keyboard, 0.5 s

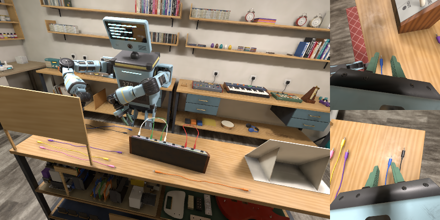R -643 637 959, -54 84 -6, -21 -6 97, 34. L -216 636 952, 55 81 -22, -57 17 -80, 34. Base. Camera 719, 4 47 88, 100 -8 0

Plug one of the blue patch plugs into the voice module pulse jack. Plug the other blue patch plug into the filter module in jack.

R> a20 f38 w10 k5 e10 j10 L> a2 f38 w14 k11 q20 l5
